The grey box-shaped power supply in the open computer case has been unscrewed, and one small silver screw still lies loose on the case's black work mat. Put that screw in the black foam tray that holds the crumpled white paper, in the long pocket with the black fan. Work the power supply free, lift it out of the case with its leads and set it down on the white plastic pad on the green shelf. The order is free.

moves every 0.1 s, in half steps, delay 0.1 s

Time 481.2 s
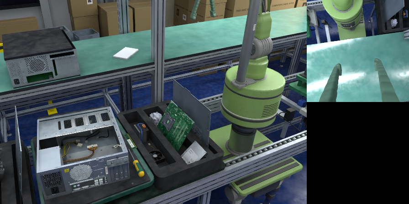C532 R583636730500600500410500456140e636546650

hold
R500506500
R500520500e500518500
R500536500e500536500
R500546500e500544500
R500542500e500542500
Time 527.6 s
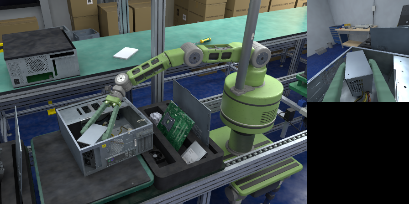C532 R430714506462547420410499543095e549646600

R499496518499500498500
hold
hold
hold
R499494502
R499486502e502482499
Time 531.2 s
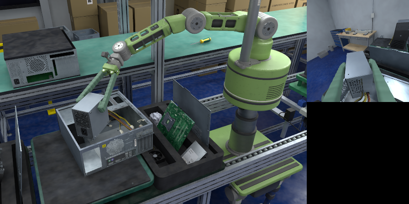C532 R430672509462547420410500543095e549603602

hold
hold
hold
hold
hold
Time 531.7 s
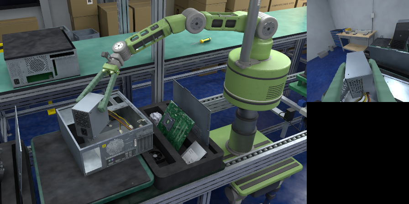C532 R430672509462547420410500543095e549603602

hold
hold
R499488504
R493482504500504500500
R480472511500510500500
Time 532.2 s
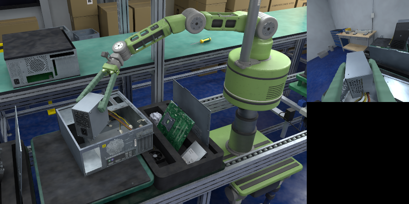C532 R429671509462547421410500543095e549602602

R469462517500514500500
R455446527500520500500
R447436538500526500500
R445424545500530500500
R449416553500532500500
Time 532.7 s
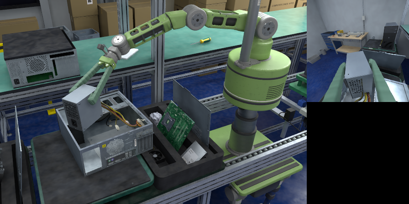C532 R418660515448547429420500559095e551595602

R461410562502532501500
R475406570504530501500
R490404578503528503500
R501408583505526503500
R522422589506526500500
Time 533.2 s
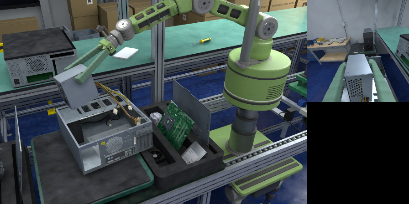C532 R409638532427546449443501582095e559571604

R537438586502530499500
R546446583501528498500
R550456586501526498500
R549466589501528498500
R551472590501528498460
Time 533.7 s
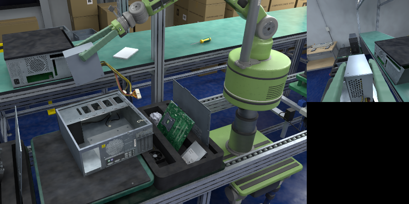C532 R417623555416546470466500594094e574548608

R553478591501530498500
R549480596501532498500
R544486599501534498500
R538484599501536498500
R530484597501536498500
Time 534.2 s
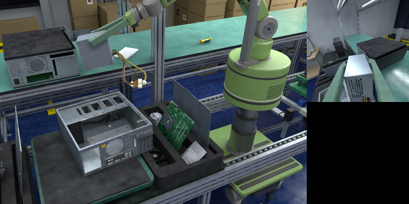C532 R428617580411546496496500600094e585537611

R520484594501538498500
R513488592501538498500
R506490586499538498500
R502492585498538499500
R501494583500538500500
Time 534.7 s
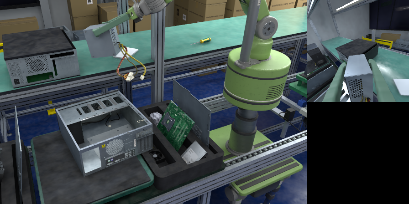C532 R432614605416547528532500595094e585538610

R501496581502538501500
R504498580500536500500
R506498580499536502500
R511496584499538502500
R516496581500538500500
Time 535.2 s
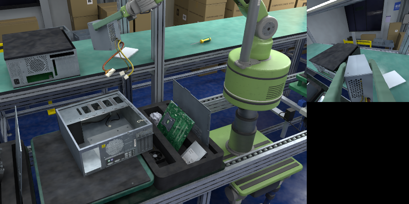C532 R432614628432547556563500578094e575546609

R521496578500536500500
R527498578499536502500
R529498576499538502500
R534498575500538500500
R537498572500536500500
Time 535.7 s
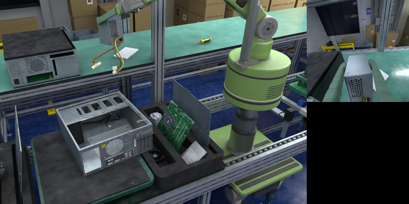C532 R438614649456548576587500550094e565558611

R543498571501536502500
R547498571501538502500
R551500565500536500500
R552502561500536500500
R548500552501532502500
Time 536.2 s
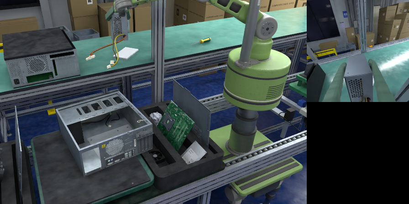C532 R450616669485547587599499517094e556571615

R541500542501526502500
R532498529500518500500
R523498521500512500500
R514496510499506502500
hold
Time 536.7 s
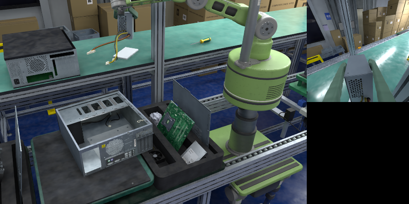C532 R459617678502546589600500497094e553578619

hold
hold
hold
hold
hold
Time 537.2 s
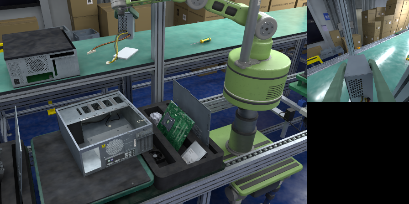C532 R459617678502547588600500497094e553577618

hold
hold
hold
hold
hold
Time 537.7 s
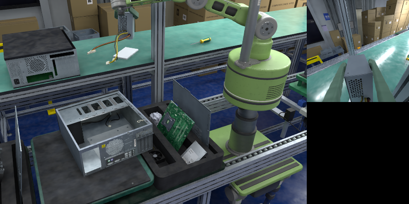C532 R459617678502547588600500497094e553577618

hold
hold
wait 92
R501504498502502499500
R498520499506502500500
R494542500511500499500
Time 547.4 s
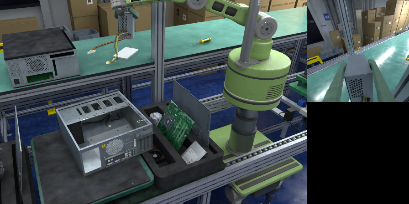C532 R459619678503546589600499496094e551581618

R494552500515500498500
R494560498515500498500
R492560500515500498500
R496554501513502497500
R498544499509502498500
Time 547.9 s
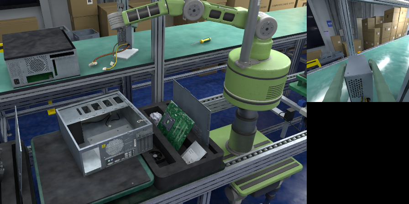C532 R456635679504532595600498496094e547597615

R498532499504500499500
R501524498
R502518499
R502514499
R502510499
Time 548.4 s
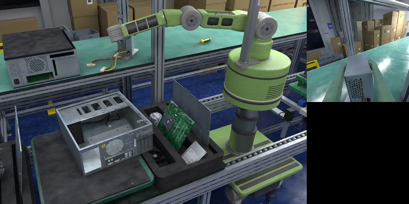C532 R456643679505528596600498496094e546604615

hold
hold
hold
hold
hold
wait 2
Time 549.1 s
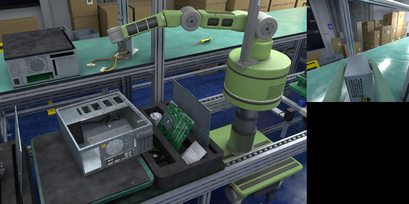C532 R456643678505528596600498496094e546604615

hold
hold
hold
hold
hold
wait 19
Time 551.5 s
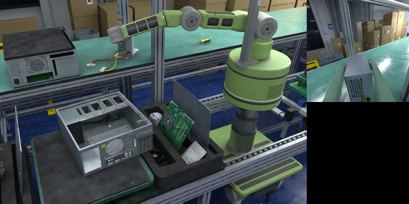C532 R456643678505528596600498496094e546604615

hold
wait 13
R499506502499500498532
hold
hold
hold
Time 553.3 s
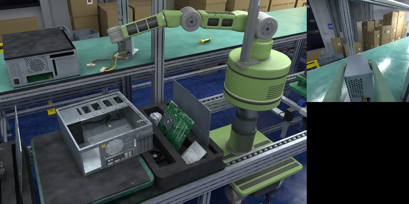C532 R456643678505528596600498496094e546604615

hold
R502500501500500500500
hold
hold
hold
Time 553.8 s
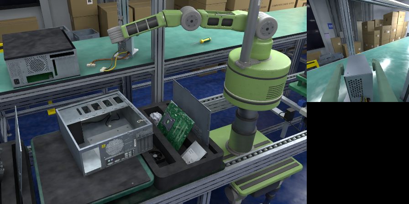C532 R456644679505528596600498496126e546603615

hold
R501500498500500500514
R502492499
R503478495
R507456489
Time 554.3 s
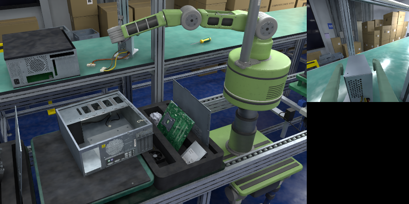C532 R456642678505528596600498496131e546601615

R510442486
R510438480498496499500
R505446472495490497500
R500458461493480496500
R496476453491474496500
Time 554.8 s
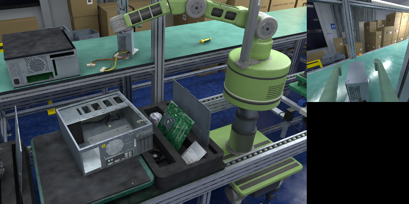C532 R458628672497531595600496505140e553581612

R498488446489468495500
R498498444487466494500
R501504440487466494500
R502512438487466494500
R500518436486464492500
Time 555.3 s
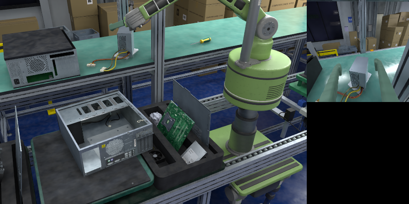C532 R458627656469540586593493536140e568555609

R503520435486464492500
R505524435487466493500
R505528435487466493500
R505530435487464493500
R507532434486464492500
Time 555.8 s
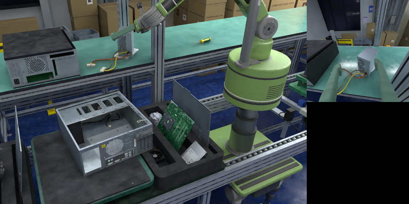C532 R459634638446551567575493566140e581541609

R509534434486464490500
R509536434488464491500
R511538437488466491500
R513538437486466490500
R511538437486464490500
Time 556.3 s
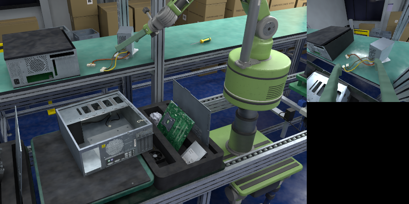C532 R462644620432561541549496587140e590534611

R512540439486464490500
R514540440487464488500
R514542440487464488500
R513540443487464488500
R512542445487466488500
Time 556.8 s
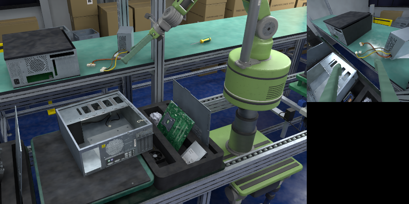C532 R466655603430571510517503598140e592531615

R511540449485466488500
R513542452485466488500
R512538456484464490500
R511540457487464488500
R510540463485466486500
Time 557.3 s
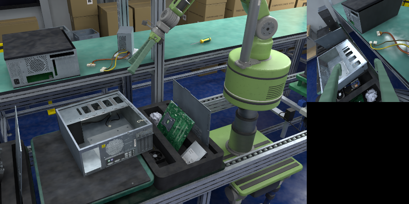C532 R469666590440577479486516598140e586534620

R511540468485466486500
R510536472485466488500
R509534475485468488500
R509534482485468488500
R510534486485470488500
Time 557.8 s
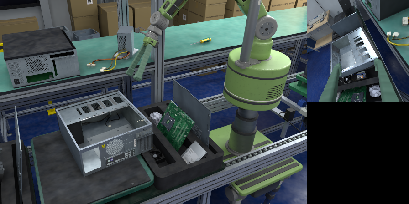C532 R472676583461580454461531586140e574544627

R507526489486476490500
R506518493491482494500
R505510497495490497500
hold
hold
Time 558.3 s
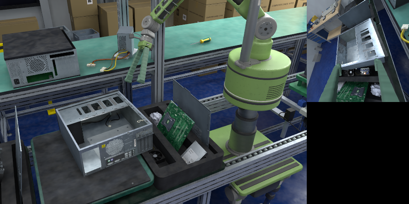C532 R474680582473578443451540578140e568551630

hold
hold
R498502499
R500510500e500512500
R500524500e500524500
R500536500e500536500
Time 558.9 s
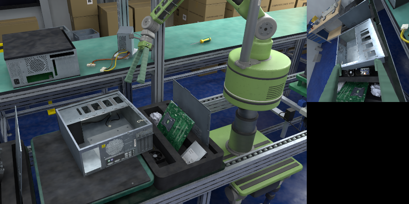C532 R474682582473578443451540578140e567554630

R498544499e498542499
R500550500e496546499
R500548500e498544499
R500544500e500542500
R500542500e500540500
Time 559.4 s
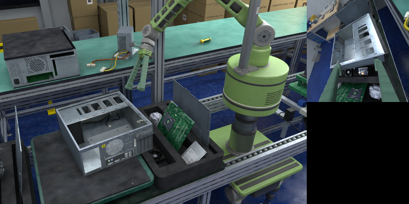C532 R473695582473578443451540578140e567566630

R500538500e500538500
R500536500e502536501
R502538501e502538501
R502540501e500540500
R500540500e500540500
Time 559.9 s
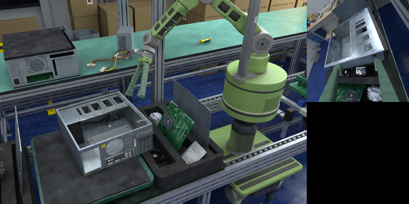C532 R474705582473578443451540578140e567577630

R500538500e500540500
R500540500e500540500
R500540500e500540500
R500540500e500540500
R500538500e500540500
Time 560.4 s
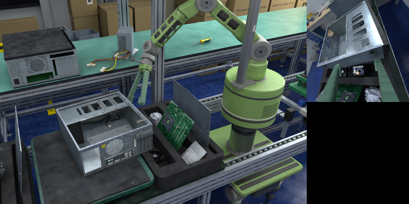C532 R473716582473578443451540578140e567587630

R500534500e502536499
R500524500e506530500
hold
hold
hold
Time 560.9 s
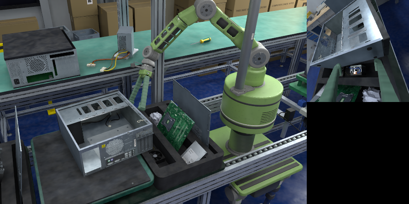C532 R474722582473578443451540578140e568593630

hold
hold
R495502495
R489502489
R483502479
